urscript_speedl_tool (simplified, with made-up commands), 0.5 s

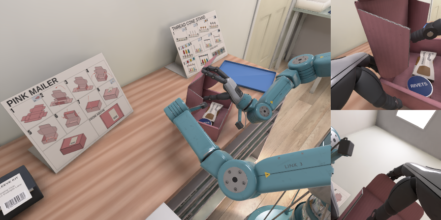R 151 472 688, -87 17 45, -15 -99 8, 96, tips 15 -12 123, 22 109 123, 4 108 125. L 94 628 669, 43 88 19, 38 1 -93, 73, tips 15 -2 124, 21 -91 125, 4 -90 125. Base. Camera 698, 0 65 76, 100 0 0

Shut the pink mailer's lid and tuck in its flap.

right: speedl(in_tool([0.000, -0.072, -0.053, 0.17, 0.00, 0.00]), a=5)
right: rq_move(17)
right: set_thumb([0.000, 0.000, 0.000])
right: set_index([-0.001, -0.005, 0.003])
right: set_middle([-0.002, -0.003, 0.002])
left: speedl(in_tool([0.000, 0.000, 0.000, 0.00, 0.00, 0.00]), a=5)
left: rq_move(63)
left: set_thumb([0.000, 0.000, 0.000])
left: set_index([0.002, 0.003, 0.000])
left: set_middle([0.000, 0.000, 0.000])
set_base([0.000, 0.000, 0.000])
